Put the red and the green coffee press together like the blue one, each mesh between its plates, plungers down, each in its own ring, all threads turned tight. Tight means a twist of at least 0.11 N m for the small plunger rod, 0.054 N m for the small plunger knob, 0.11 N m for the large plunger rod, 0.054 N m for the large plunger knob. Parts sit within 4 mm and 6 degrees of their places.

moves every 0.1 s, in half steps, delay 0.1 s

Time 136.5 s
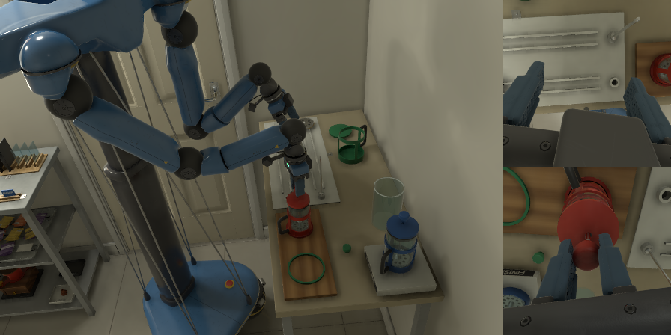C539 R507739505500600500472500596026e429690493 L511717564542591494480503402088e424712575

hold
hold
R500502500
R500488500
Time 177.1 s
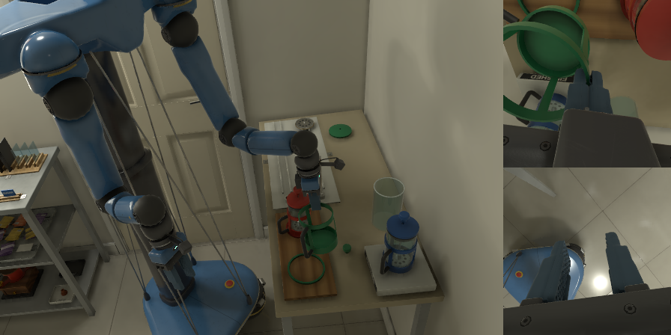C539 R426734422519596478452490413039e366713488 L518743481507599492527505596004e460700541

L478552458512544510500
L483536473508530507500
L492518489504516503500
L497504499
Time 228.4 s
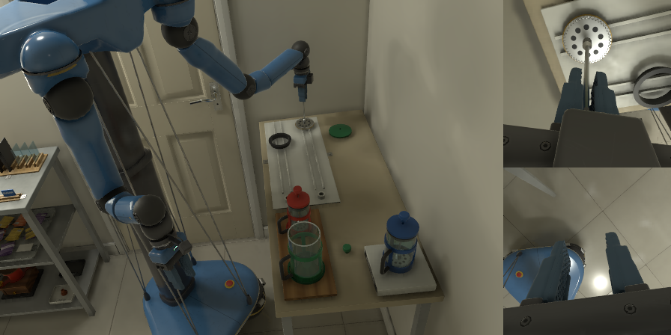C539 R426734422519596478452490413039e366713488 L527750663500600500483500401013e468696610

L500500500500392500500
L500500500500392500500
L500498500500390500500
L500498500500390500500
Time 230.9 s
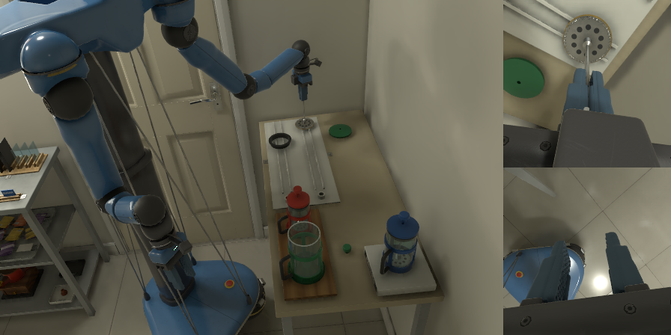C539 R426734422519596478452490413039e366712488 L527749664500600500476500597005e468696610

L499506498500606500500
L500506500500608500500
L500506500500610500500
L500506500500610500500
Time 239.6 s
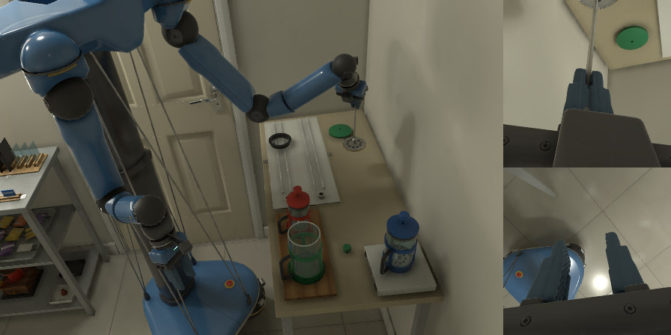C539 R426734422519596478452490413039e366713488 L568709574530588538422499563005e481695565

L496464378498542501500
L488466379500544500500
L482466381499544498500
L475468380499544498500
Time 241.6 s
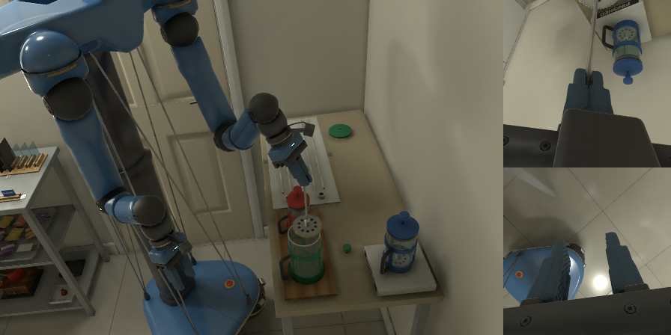C539 R426734422519596478452490413039e366713488 L510693461538588471562500579005e457695529

L494500497500502500500
hold
hold
hold
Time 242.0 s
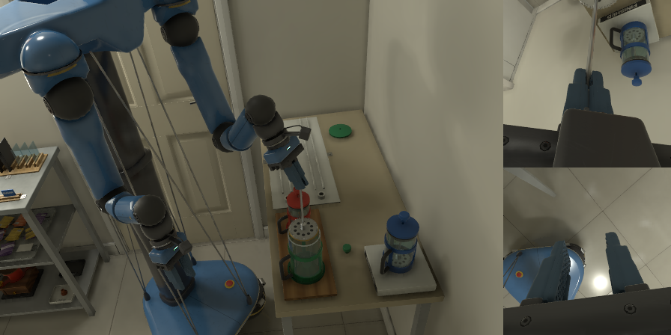C539 R426734422519596478452490413039e366713488 L509693461538588470562500578005e456695529

hold
L486500512493500490500
L474502523483500480500
L468502528482500478500
L470502525485500481500
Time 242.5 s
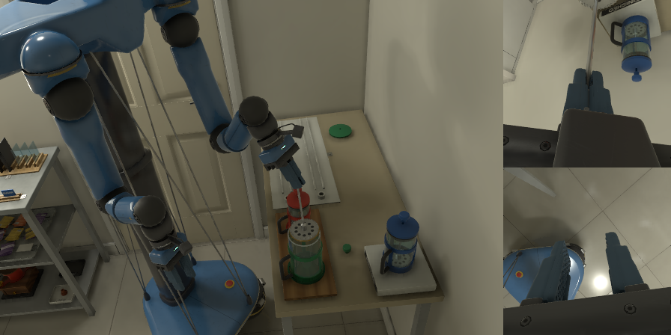C539 R426734422519596478452490413039e366713488 L506694463546581463562500578005e449702537

L482510514492500489500
L496518505
L496516502
L492508506
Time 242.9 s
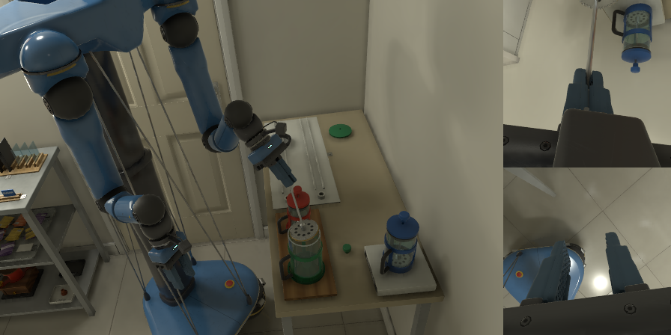C539 R426733423519596478452490413039e366713488 L502696466552575459562500578005e445706543

L492504506
L496508505
L502510499502500504500
L510510493506500508500
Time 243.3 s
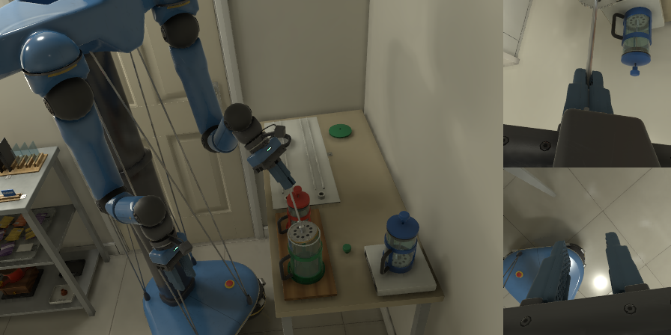C539 R426734422519596478452490413039e366713488 L501698467551575459562500578005e444706545

L522508482512500514500
L532504474517500518500
L528500476513500516500
L518498486507500510500
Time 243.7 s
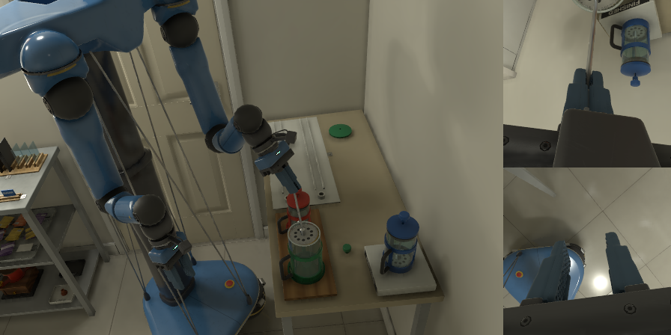C539 R426734422519596478452490413039e366712488 L507700463542584467562499578005e452700535

L510498493506500506500
L508496494503500505500
hold
L502498499500500500500
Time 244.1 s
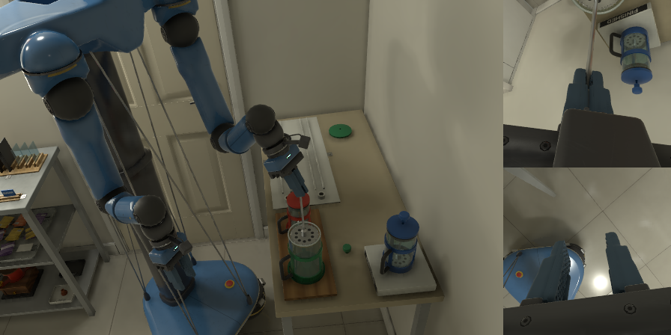C539 R426734422519596478452490413039e366713488 L509700461538588470562500578005e454698532

hold
hold
hold
hold
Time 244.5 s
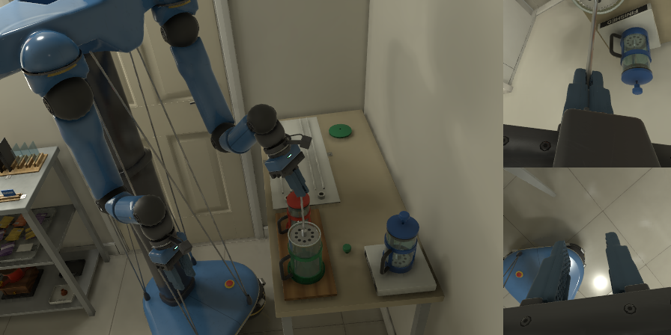C539 R426734422519596478452490413039e366713488 L509700461537588470562500578005e455698532

L500528500
L500556500
L501568502
L501568502
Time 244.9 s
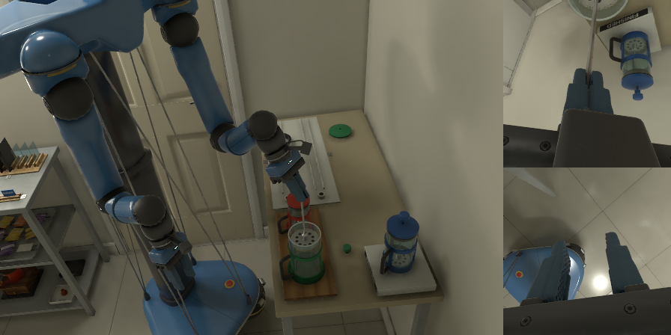C539 R426734422519596478452490413039e366713488 L509708460538588470562500578005e452701536

L500570500
L500570500
L500568500
L500564500
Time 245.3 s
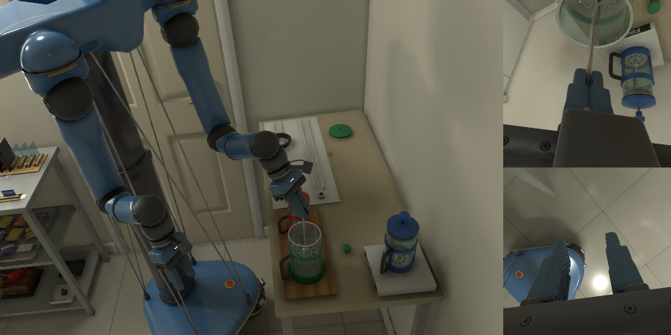C539 R426734422519596478452490413039e366713488 L510724460538588470562500578005e449704542

L500554500
L500538500
L499526503
L499516503
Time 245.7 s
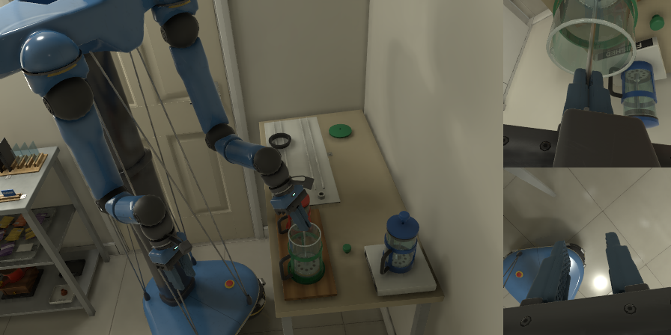C539 R426734422519596478452490413039e366713488 L510735460538588470562500578005e447705544

L500508500
hold
hold
L498500501500500500519
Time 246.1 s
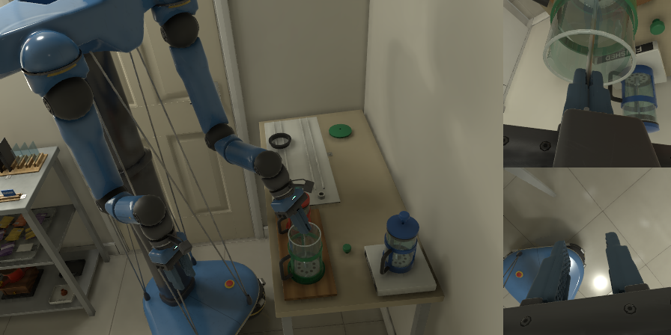C539 R426734422519596478452490413039e366712488 L510737460538588470562500578005e447705544

hold
hold
L500500500
hold
hold
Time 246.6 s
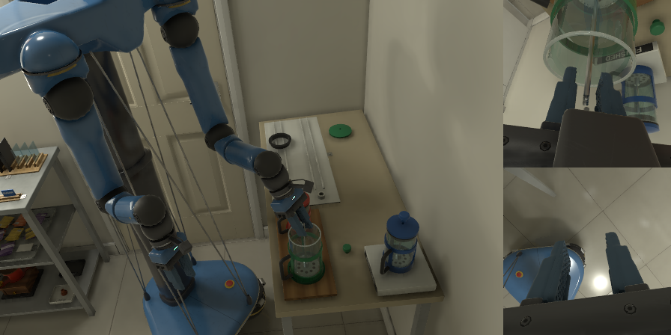C539 R426734422519596478452490413039e366713488 L510737460538588470562500578024e447705544

L498494501
L489474508
L480450517
L474440523
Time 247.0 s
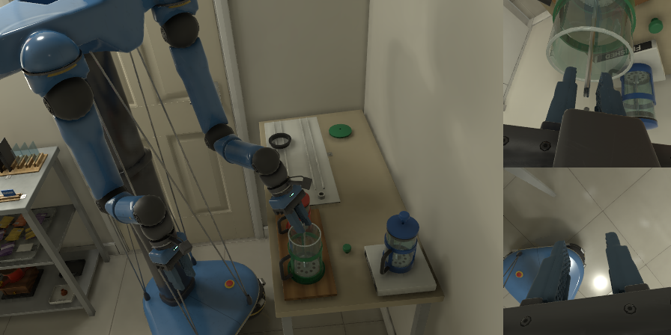C539 R426734422519596478452490413039e366713488 L507731462538588470562500578024e446706545

L474444532501498502500
L484472560499488507500
L498500591496478514500
L505514613494470519500
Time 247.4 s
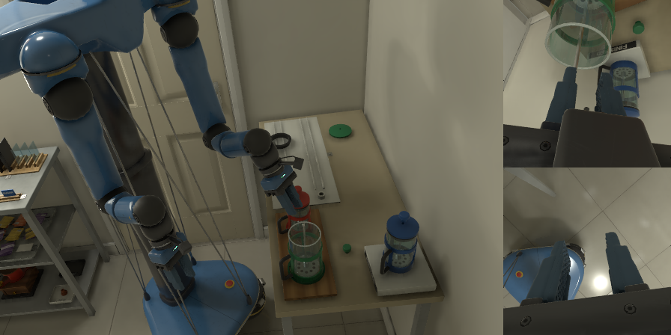C539 R426734422519596478452490413039e366713488 L504724475536589472555504583024e444708552

L504518624494466519500
L505520629496466518500
L504518627498468517510
L504518627498466517500
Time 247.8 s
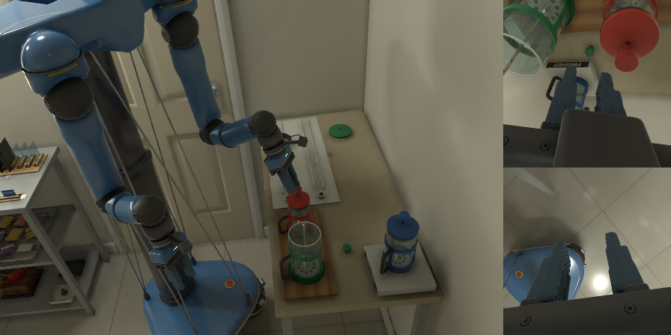C539 R426734423519596478452490413039e367713488 L505728503530593476532514594024e437712566

L504520627498466517500
L504524624499466516500
L505524626499466516500
L505526626499466516500
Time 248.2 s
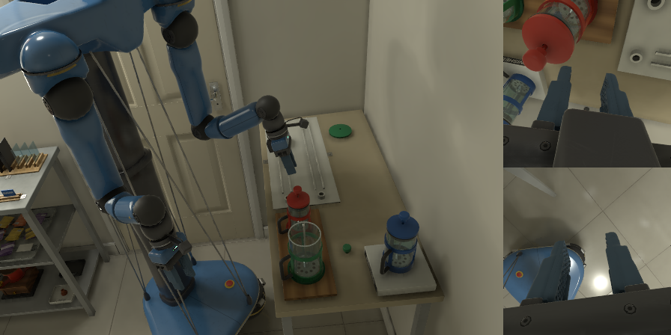C539 R426734422519596478452490413039e366713488 L505733531523595481505519598034e428713575

L505528626500466513500
L505530626502466512500
L504532627503466514500
L504534624503464514500
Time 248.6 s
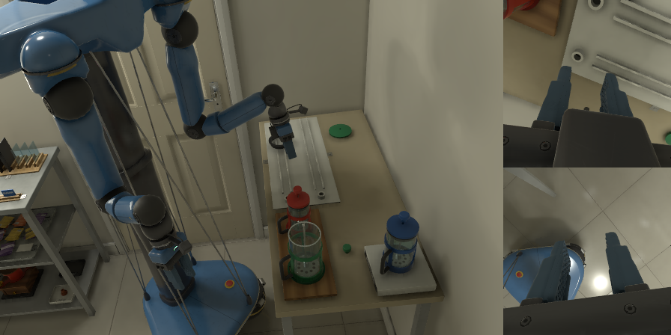C539 R426734422519596478452490413039e366713488 L506739558517597486477518596034e423712576

L506538623502464512500
L506542623504466512500
L504544624506466511500
L505548622506466511500
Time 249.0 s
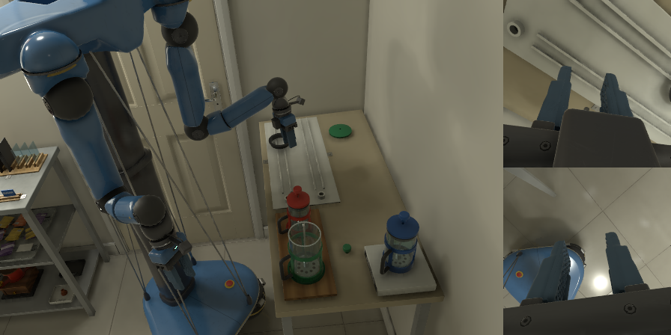C539 R426734422519596478452490413039e366713488 L506748585511599490452514586034e425713574

L506552619506464511500
L505556617506464511500
L504560615506466511500
L503562609507468510500
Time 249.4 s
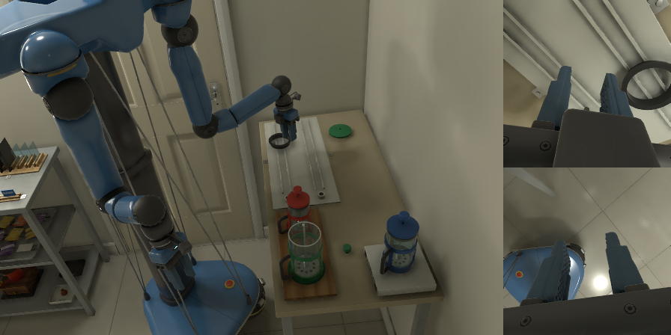C539 R426734422519596478452490413039e366713488 L507760611505600495430507571034e434712577

L505560599508470507500
L503550578507476505500
L502536555505482504500
L502520529504490503500
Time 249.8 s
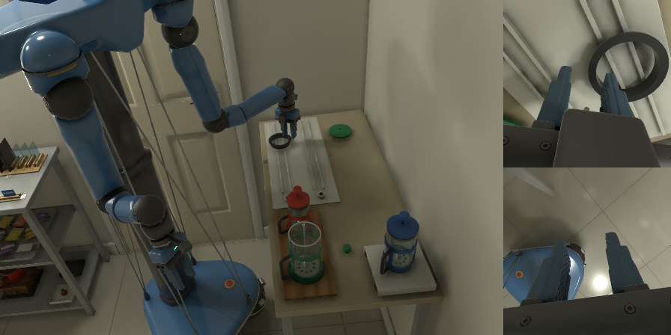C539 R426734422519596478452490413039e366713488 L507771628500600499418501557034e441711583

L500506509
hold
hold
L496514493
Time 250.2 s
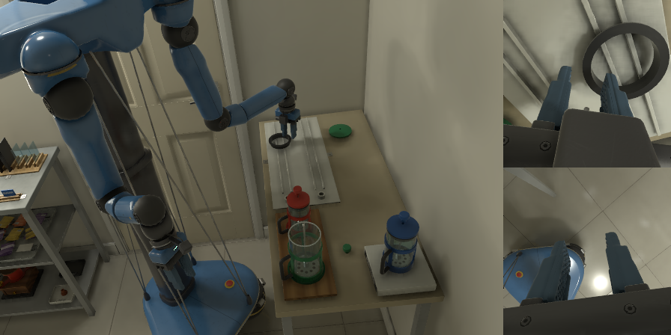C539 R426734422519596478452490413039e366713488 L507772629500600500417500555034e442711584

L493530486500500500493
L491532487
L496524493
L498522496
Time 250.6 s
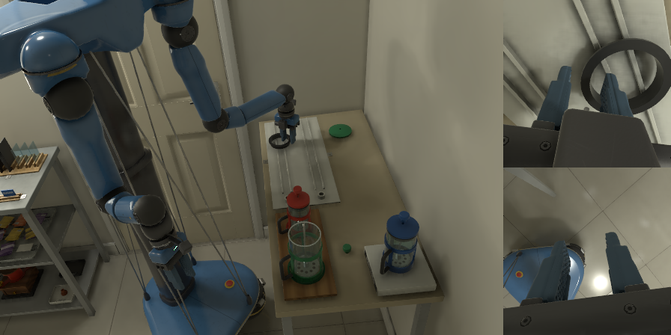C539 R426734422519596478452490413039e366713488 L506778626500600500417500555027e440712582

L500520500500500500494
L500512500
hold
hold
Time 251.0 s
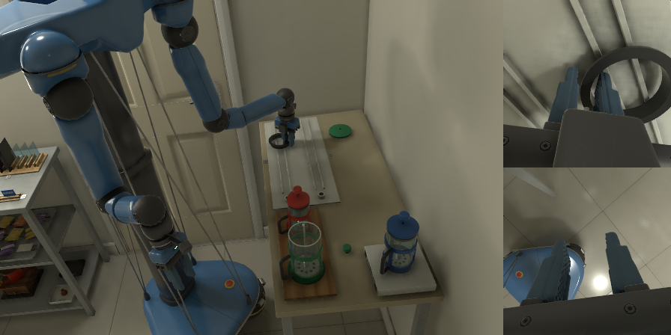C539 R426734422519596478452490413039e366713488 L506781626500600500417500555021e440712582

L500500500500500500493
hold
L500498500500500500494
hold
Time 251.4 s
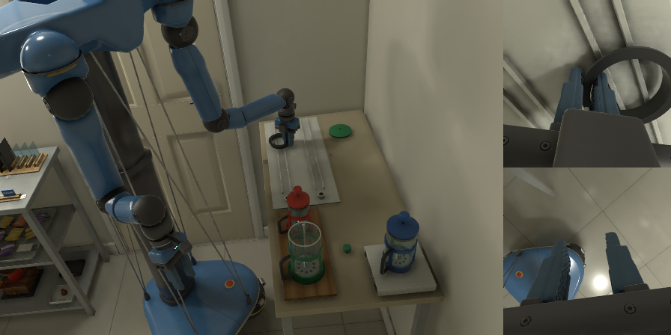C539 R426734422519596478452490413039e366713488 L506781626500600500417500556011e440712582

hold
hold
L500488500500500500496
L500468500
L500458500
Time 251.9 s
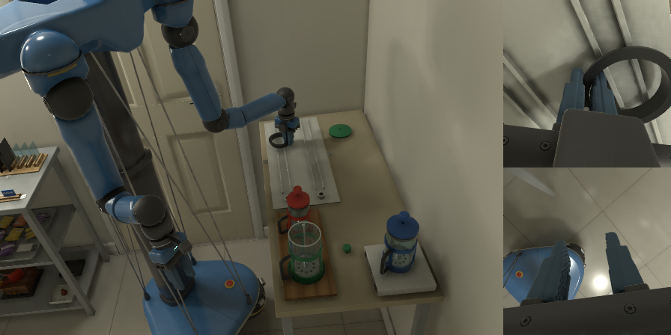C539 R426734422519596478452490413039e366713488 L506778626500600500417500555011e440712582

L498460501
L498470501
L500486500
hold
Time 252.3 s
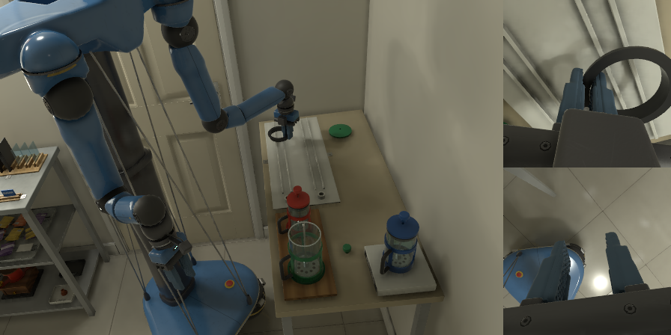C539 R426734422519596478452490413039e366713488 L506771626500600500417500555011e440712582

hold
hold
L505482475503514494500
L511466444507528487500
L517458416507532487500
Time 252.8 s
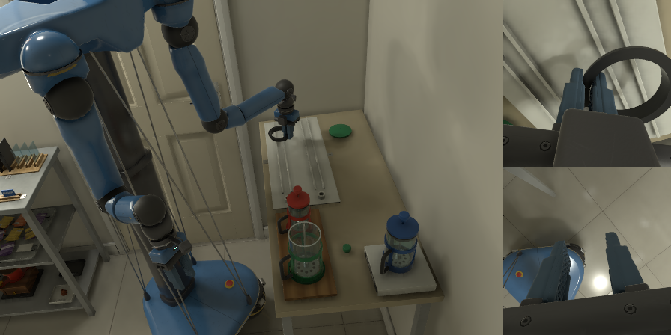C539 R426733423519596478452490413039e366713488 L507769623503600502421501562011e436712579

L520454397504532491500
L520454388501530493500
L521458385499528494500
L521460385498528496500
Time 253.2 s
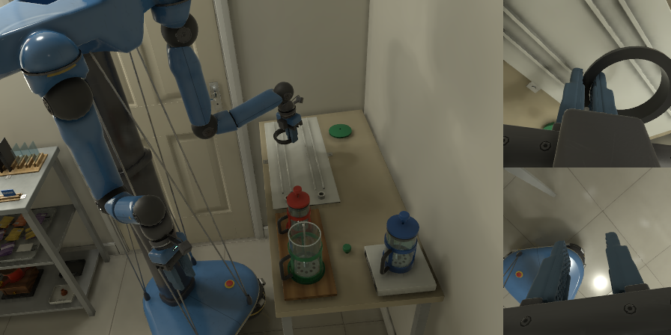C539 R426734422519596478452490413039e366713488 L512759600511599504438504578011e429713575

L518460384498528496500
L517460382496526497500
L517462382496526497500
L517462382496526497500
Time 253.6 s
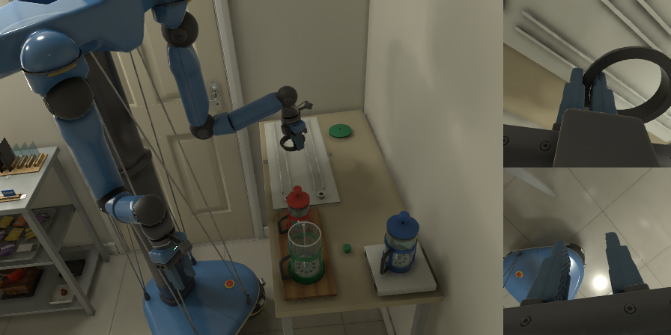C539 R426734422519596478452490413039e366713488 L516750574514599500456506589011e431713575

L516462381497526499500
L516462381497524499500
L515464379496524500500
L513466378496526502500
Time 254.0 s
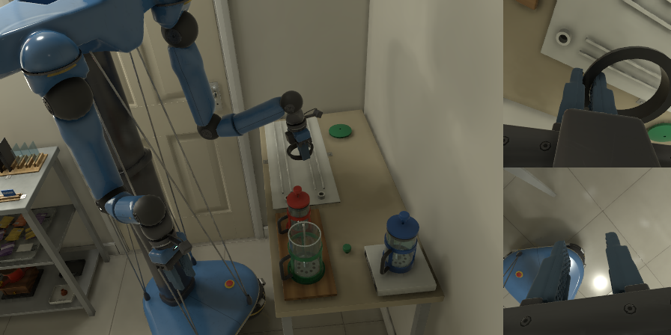C539 R426734422519596478452490413039e366713488 L519742548515599496474507596011e440712571

L509466380498526501500
L509464380498524501500
L506466379498524501500
L506468379501526502500
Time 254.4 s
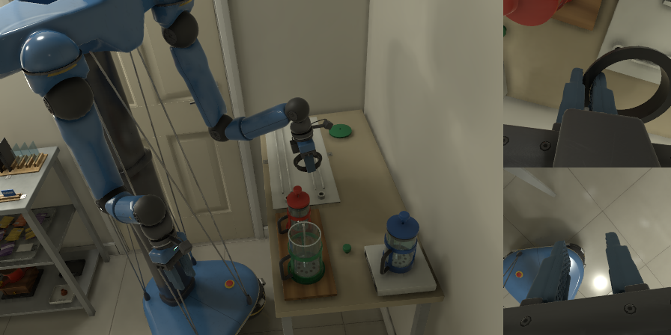C539 R426734422519596478452490413039e366713488 L521735521513599493493508599011e452709561

L502468379501526502500
L497468379501526502500
L496472380501526502500
L491474380501526502500
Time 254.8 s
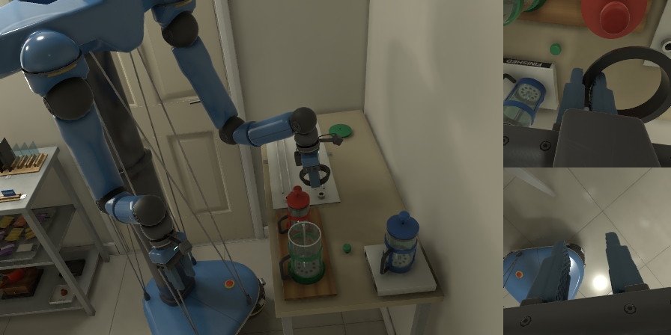C539 R426734422519596478452490413039e366713488 L521728494510599492513506599011e461701545

L485476381502528504500
L474480382504530503500
L464486385506530503500
L449496398507532505500
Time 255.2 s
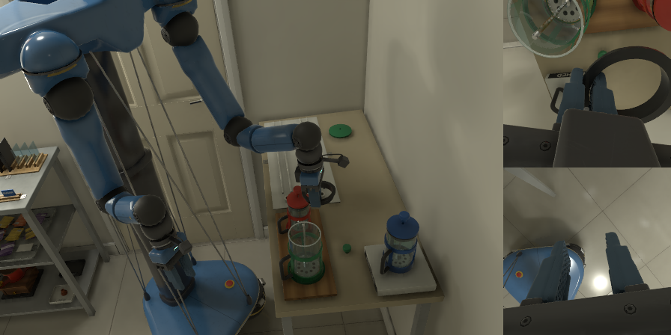C539 R426734422519596478452490413039e366713488 L517724468506600493534504594011e466690528

L437506420507532505500
L438514451507526505500
L449514480506518503500
L470508495504510503500
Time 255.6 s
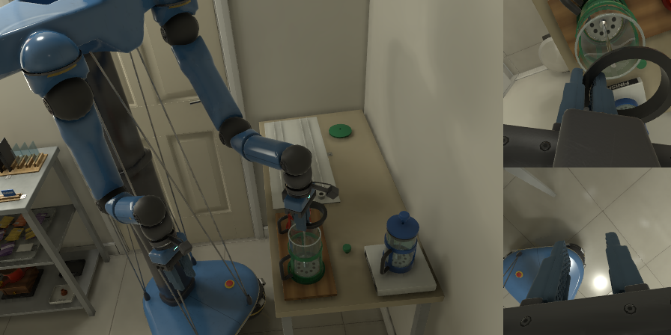C539 R426734422519596478452490413039e366713488 L504725453501600499553500585011e462686519

hold
hold
hold
hold
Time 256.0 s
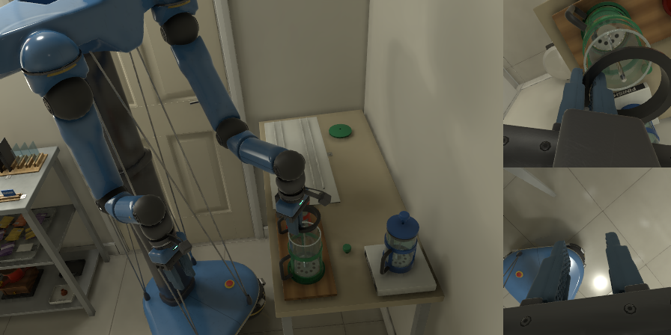C539 R426734422519596478452490413039e366713488 L502726453501600500556500583011e462686519

L500500500
L498512501502500504500
L498532501505500509500
L501542502508500511500
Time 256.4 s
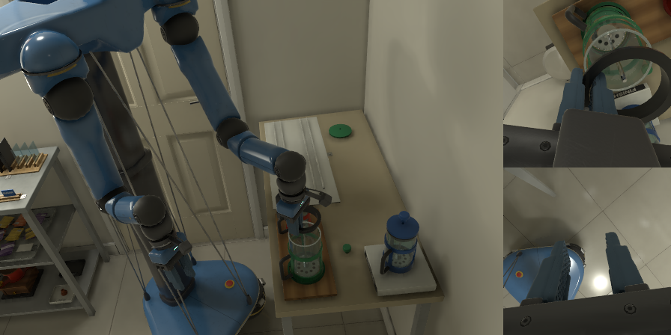C539 R426734422519596478452490413039e366713488 L502728452499600501556500583011e463685519

L501540502508500511500
L500532500
L499526498502500504500
L500518500
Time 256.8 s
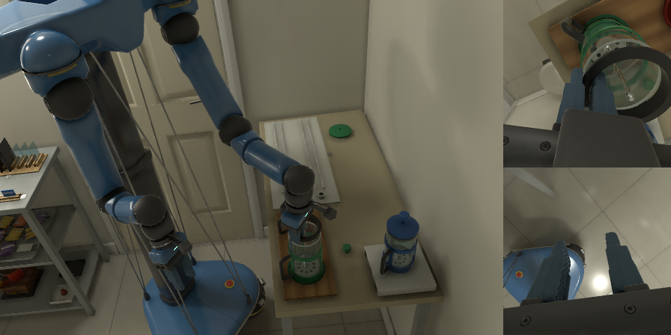C539 R426734422519596478452490413039e366713488 L502737453492599506556500583011e465682517

L502508499
L504506498499500498500
L504508498
L500514500496500493500
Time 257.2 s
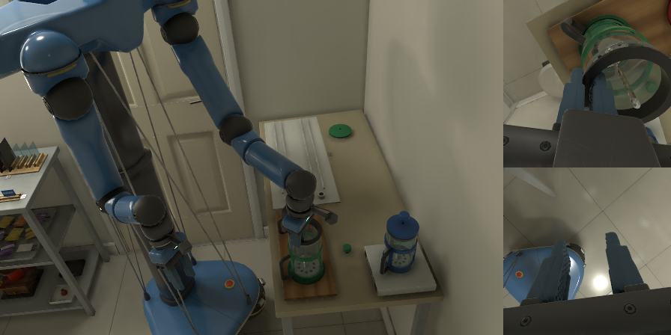C539 R426734422519596478452490413039e366713488 L503739452491599506556500583011e465681516

L498514501490500485500
L498512501490500485500
L498510501494500492500
L498508501
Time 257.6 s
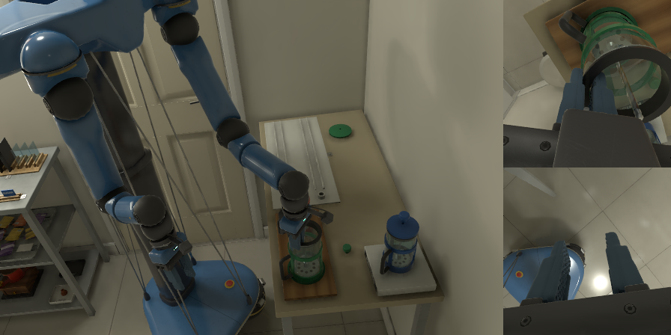C539 R426734422519596478452490413039e366713488 L502742452500600500556500583011e461687521

hold
hold
L502502499500500500515
hold
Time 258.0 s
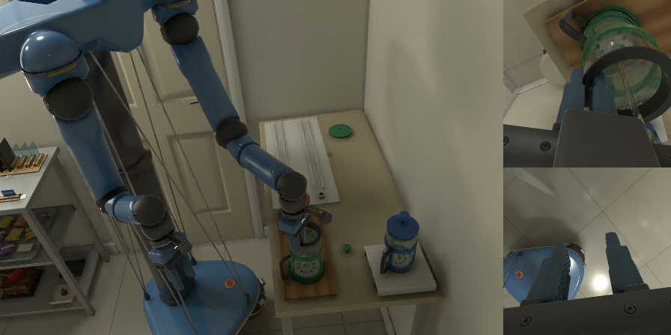C539 R426734422519596478452490413039e366712488 L502743452500600500556500583011e461687521

L501502502
hold
L500494500
L500470500
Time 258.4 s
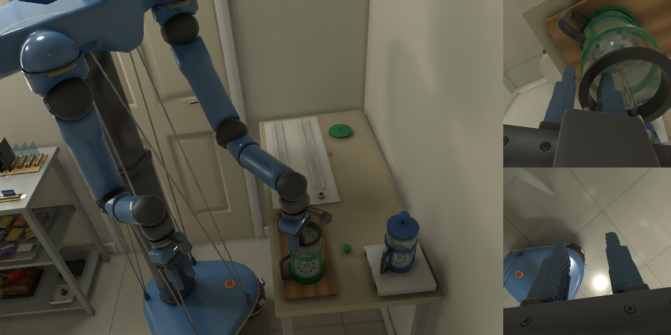C539 R426734422519596478452490413039e366713488 L502743452500600500556500583026e461688521

L498448501497498499500
L489452508487488493500
L480466522478478489500
L478476552473466487500
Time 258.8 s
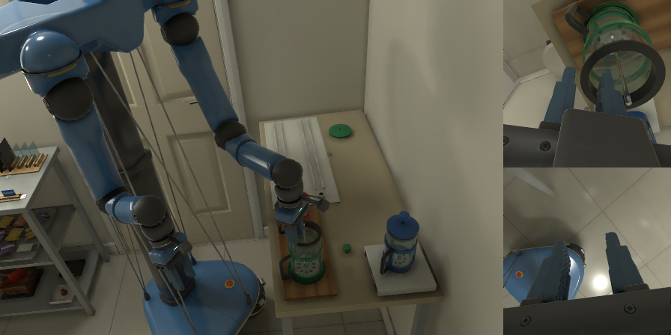C539 R426734422519596478452490413039e366713488 L500733454506599491548505587026e457693527

L479480581469456489540
L488486601474454493540
L498490612478454498540
L505496617484456499540
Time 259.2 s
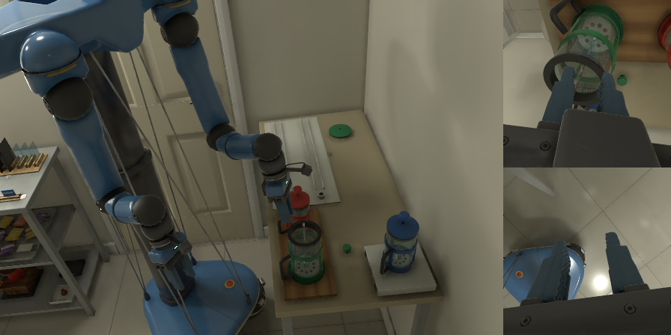C539 R426733422519596478452490413039e366713488 L497729475517595475517522596043e446707549

L510502617489456501540
L514506617492458502537
L517510618495458503500
L520514619498458505500
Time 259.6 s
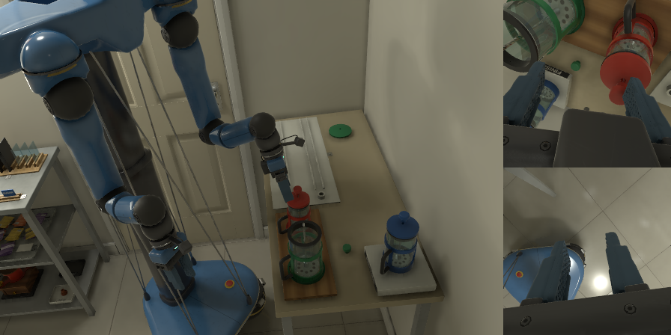C539 R426734422519596478452490413039e366713488 L500730501524594475486529595094e436712567

L522518619501458506500
L526526618502456508500
L528532614504456512500
L533542609507454514500
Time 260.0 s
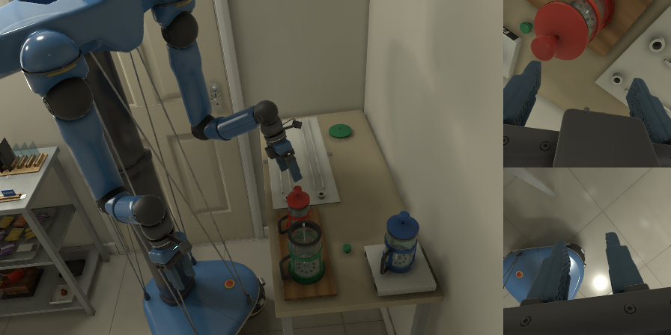C539 R426733422519596478452490413039e366713488 L505735526525595483455527585094e429713575

L537552605509452518500
L539562588509454525500
L538570568509456529500
L530562545510464527500
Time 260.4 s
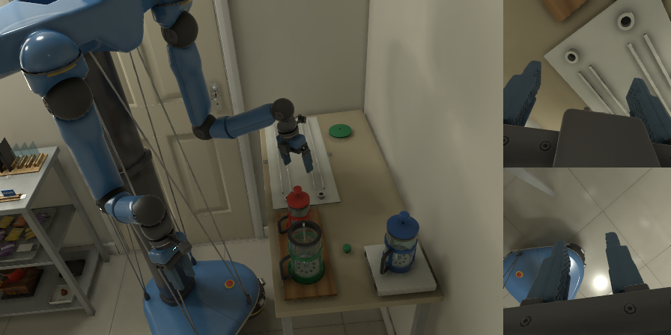C539 R426734422519596478452490413039e366713488 L513748546511599495425511565094e434712573

L523546522508474520500
L511526508505486513500
hold
hold
